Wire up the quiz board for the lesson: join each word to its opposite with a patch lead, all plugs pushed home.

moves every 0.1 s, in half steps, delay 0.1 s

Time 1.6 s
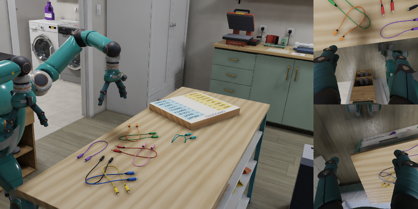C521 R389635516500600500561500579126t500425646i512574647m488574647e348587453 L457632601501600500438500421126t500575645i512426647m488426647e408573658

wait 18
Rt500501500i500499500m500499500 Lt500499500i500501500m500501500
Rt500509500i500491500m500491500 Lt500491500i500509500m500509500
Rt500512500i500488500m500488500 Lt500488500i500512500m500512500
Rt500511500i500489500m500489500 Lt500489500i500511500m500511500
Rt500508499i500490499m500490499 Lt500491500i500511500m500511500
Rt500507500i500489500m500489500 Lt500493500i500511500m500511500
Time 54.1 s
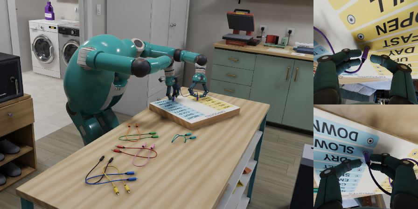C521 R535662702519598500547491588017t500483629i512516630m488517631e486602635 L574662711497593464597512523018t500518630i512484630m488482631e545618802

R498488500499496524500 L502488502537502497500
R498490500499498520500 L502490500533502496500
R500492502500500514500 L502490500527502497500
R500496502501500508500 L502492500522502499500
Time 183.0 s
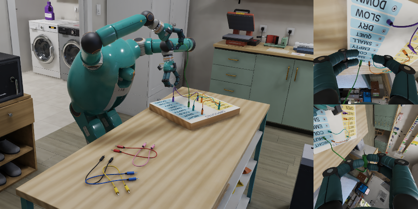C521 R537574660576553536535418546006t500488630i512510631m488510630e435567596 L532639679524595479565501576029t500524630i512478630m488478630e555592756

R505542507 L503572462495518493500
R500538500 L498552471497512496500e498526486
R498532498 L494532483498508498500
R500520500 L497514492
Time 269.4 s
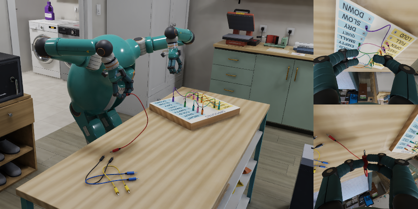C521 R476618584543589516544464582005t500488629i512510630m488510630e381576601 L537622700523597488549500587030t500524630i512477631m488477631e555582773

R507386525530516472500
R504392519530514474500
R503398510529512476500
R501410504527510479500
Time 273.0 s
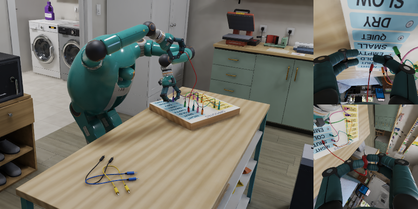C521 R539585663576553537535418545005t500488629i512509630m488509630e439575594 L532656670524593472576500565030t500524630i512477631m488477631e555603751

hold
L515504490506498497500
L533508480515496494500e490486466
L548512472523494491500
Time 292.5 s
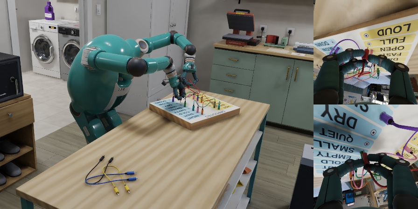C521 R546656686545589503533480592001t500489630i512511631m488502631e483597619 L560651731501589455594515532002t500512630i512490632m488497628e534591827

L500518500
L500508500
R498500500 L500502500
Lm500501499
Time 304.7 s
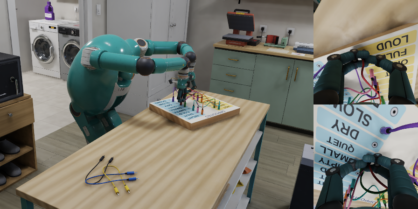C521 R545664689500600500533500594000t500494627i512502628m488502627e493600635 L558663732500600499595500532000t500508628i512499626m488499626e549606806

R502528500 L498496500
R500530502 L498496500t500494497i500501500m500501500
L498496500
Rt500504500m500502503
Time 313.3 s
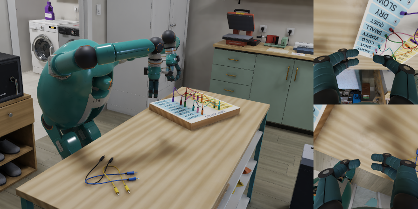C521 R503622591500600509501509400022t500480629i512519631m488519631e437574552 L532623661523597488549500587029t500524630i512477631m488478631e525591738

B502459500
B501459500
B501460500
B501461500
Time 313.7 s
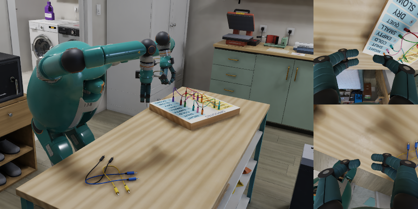C521 R496623577500600509501509400022t500480629i512519631m488519631e429574536 L525623646523597488549500587029t500524630i512477631m488478631e517591722

B502461500
B502461500
B501461500
B501462500
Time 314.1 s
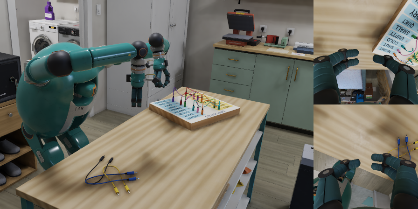C521 R488622559500600509501509400022t500480629i512519631m488519631e421574521 L516623629523597488549500587029t500524630i512477631m488478631e509591707

B501463500
B501464500
B501466500
B502467500
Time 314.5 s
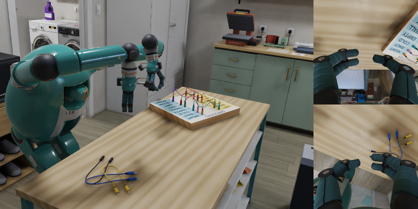C521 R480622545500600509501509400022t500480629i512519631m488519631e413574506 L509623615523597488549500587029t500524630i512477631m488478631e502591692

B502468500
B501470500
B501472500
B501473500
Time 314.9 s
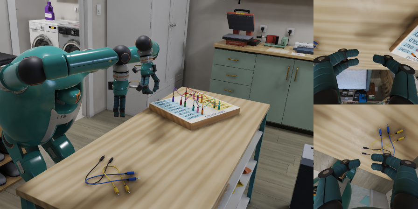C521 R474623532500600509501509400022t500480629i512519631m488519631e407574494 L503623602523597488549500587029t500524630i512477631m488478631e496591680

B501475500
B500476500
B500478500
B501480500
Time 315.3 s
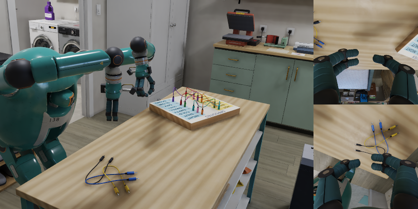C521 R469622524500600509501509400022t500480629i512519631m488519631e402574484 L498623593523597488549500587029t500524630i512477631m488478631e490591670

B501483500
B501485500
B500487500
B500490500
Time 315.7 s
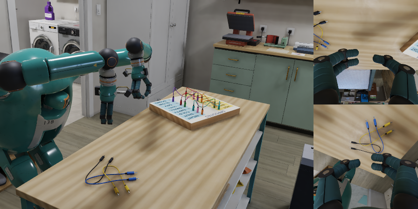C521 R465623516500600509501509400022t500480629i512519631m488519631e398574477 L494623585523597488549500587029t500524630i512477631m488478631e487591663

B500492500
B500494500
hold
B500499500
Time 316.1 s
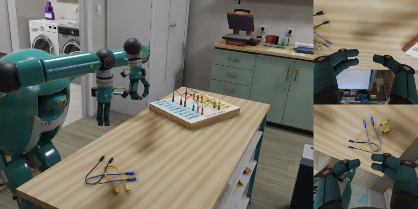C521 R463622513500600509501509400022t500480629i512519631m488519631e396574474 L492623582523597488549500587029t500524630i512477631m488478631e485591660

hold
hold
hold
R512510498
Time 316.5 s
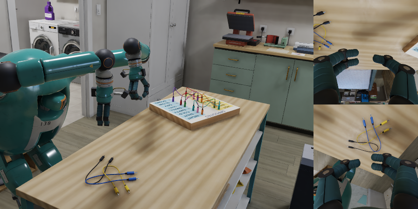C521 R463622512500600509501509400022t500480629i512519631m488519631e396574474 L492623582523597488549500587029t500524630i512477631m488478631e485591659

R527522495
R539544495
R547566494
R549580492
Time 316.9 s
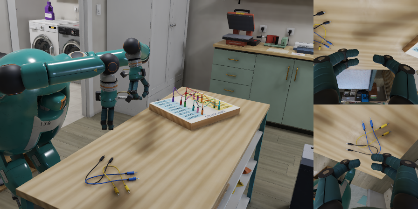C521 R468627511500600509501509400022t500480629i512519631m488519631e400577475 L492623582523597488549500587029t500524630i512477631m488478631e485591659

R549582492
R549582494
R549582494e535540527
R545582492
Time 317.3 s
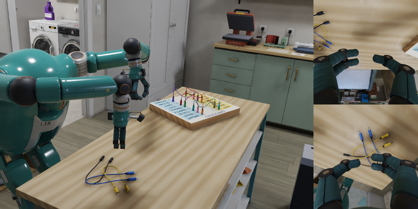C521 R479645510499600509501509400022t500480629i512519631m488519631e408587480 L492623582523597488549500587029t500524630i512477631m488478631e485591659

R541582493
R531580494
R521568497
R510548497
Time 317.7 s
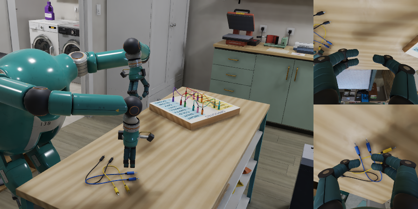C521 R488663509499600509501509400022t500480629i512519631m488519631e415597486 L492623582523597488549500587029t500524630i512477631m488478631e485591659

R504530501
R502514500
R500504500500498500500
hold
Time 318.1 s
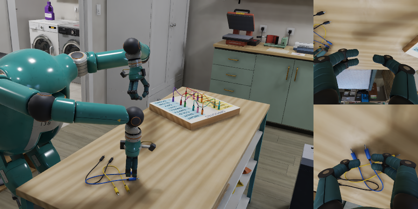C521 R489670509500600509501509400022t500480629i512519631m488519631e417602487 L492622582523597488549500587029t500524630i512477631m488478631e485591659

R500500500500500500500
hold
hold
R500500500500494500500
R500500498500488500500
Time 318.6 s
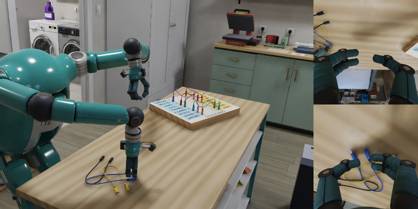C521 R489671509500600509502509400022t500480629i512519631m488519631e417602487 L492623582523597488549500587029t500524630i512477631m488478631e485591659

R500500498500482500500
R500500498500478500500
R500500498500478500500
R500500498500482500500
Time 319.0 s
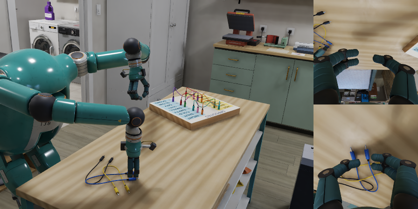C521 R489671508499600509516509402022t500480629i512519631m488519631e417602488 L492623582523597488549500587029t500524630i512477631m488478631e485591659

R500500498500486500500
R500498498500490500500
R500498500500494500500e502492502
hold
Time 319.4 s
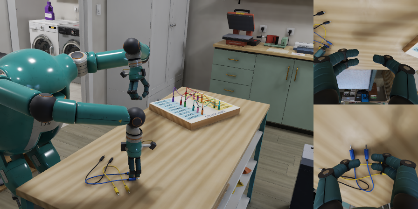C521 R489670508498600509526509404022t500480629i512519631m488519631e417602489 L492623582523597488549500587029t500524630i512477631m488478631e485591659

hold
hold
hold
R502518498
R502534498
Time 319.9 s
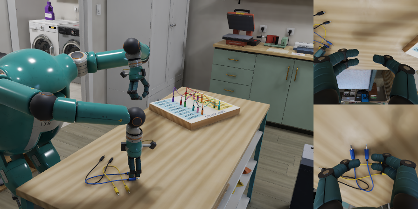C521 R489671508498600509526509404022t500480629i512519631m488519631e418601489 L492623582523597488549500587029t500524630i512477631m488478631e485591659

R500536500
R500528500
R500522500
R500516500
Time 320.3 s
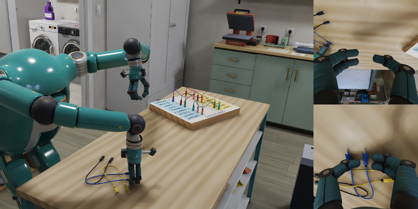C521 R489678508498600509526509404022t500480629i512519631m488519631e418605490 L492623582523597488549500587029t500524630i512477631m488478631e485591659

R500514500
R500514500
R500512500
hold
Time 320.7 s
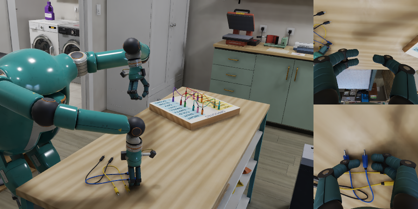C521 R490680508498600509526509404023t500480629i512519631m488519631e418607490 L492622582523597488549500587029t500524630i512477631m488478631e485591659

hold
R500508500t500506501i500495500m500495500
R500504500
Ri500495500m500495500
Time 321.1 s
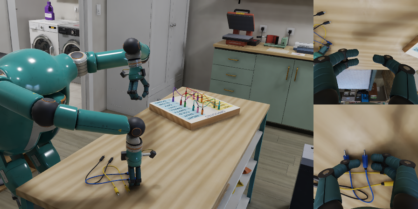C521 R490680508498599510526510404021t500480629i512519631m488519631e418607490 L492623582523597488549500587029t500524630i512477631m488478631e485591659

Rt500503500i500495500m500495500
Rt500502500i500495500m500495500
Rt500503500i500495500m500495500
Rt500498501i500499500m500495500
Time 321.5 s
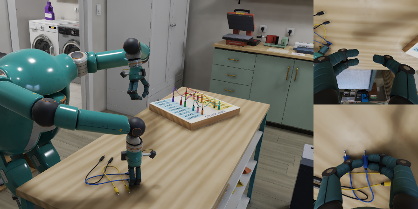C521 R490680508498600509526510404009t500486629i512512631m488512631e418607490 L492623582523597488549500587029t500524630i512477631m488478631e485591659

Rt500501498i500498498m500498498
Rt500508495i500493496m500494496
Rt500514490i500489493m500491493
Rt500514491i500489494m500490494
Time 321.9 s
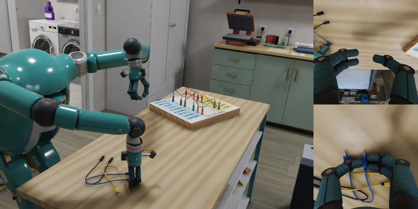C521 R490680508498600509526509404006t500487628i512510630m488510630e418607490 L492623582523597488549500587029t500524630i512477631m488478631e485591659

Rt500514491i500488494m500489494
R500500500
R500492500
R498482500500498500500
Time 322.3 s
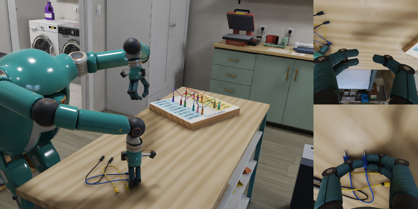C521 R490680508498600509526509404005t500488628i512510630m488510630e418607490 L492623582523597488549500587029t500524630i512477631m488478631e485591659

R494464501501490494500
R488448502504480488500
R465432505504474484500e452452439
R440426510504470484500e435446429
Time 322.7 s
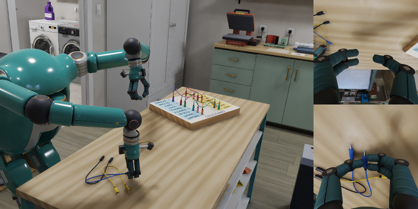C521 R488671508503599510536508407005t500488628i512509630m488509630e415603485 L492623582523597488549500587029t500524630i512477631m488478631e485591659

R419422516504468482500e413450422
R405424520505466480500e401454424
R394422520503462476500
R386412521501456474500
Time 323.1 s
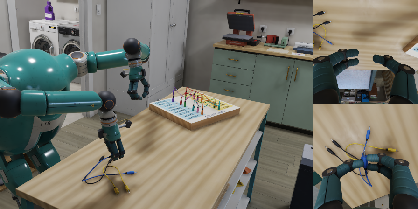C521 R470654512515598514559503419005t500488628i512509630m488509630e398592469 L492623582523597488549500587029t500524630i512477631m488478631e485591659

R388404522500452470500
R403402519496450467500
R430400513492450467500
R461398507491450464500e418468491
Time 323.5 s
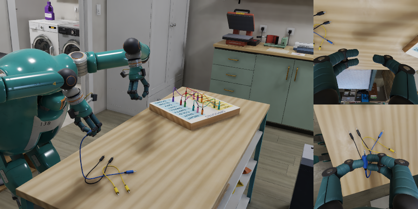C521 R448633516532593520582484445005t500488628i512509630m488509630e372583459 L492622582523597487549500587029t500524630i512477631m488478631e485591659

R483396504489448462500e434472497
R494398501487450462500e448482499
R498400500485454462500e454486500
R498404498481456459500e459488503
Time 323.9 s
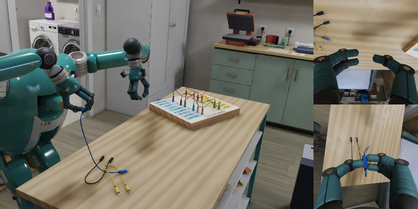C521 R444611516549583527587455480005t500488628i512509630m488509630e357578458 L492623582523597488549500587029t500524630i512477631m488478631e485591659

R498408500479458459500e465490503
R498410500479462461500e469490504
R498416498479466463500e473490505
R500424498476468465500
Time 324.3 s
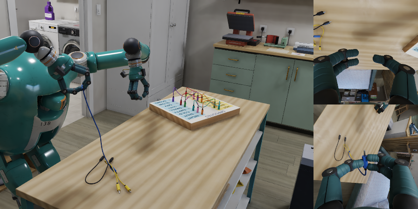C521 R444591516563570532571430513005t500488628i512509630m488509630e349575458 L492623582523597488549500587029t500524630i512477631m488478631e485591659

R500430500478472465500
R500440500480476469500
R498448498481480473500
R500456500485484476500
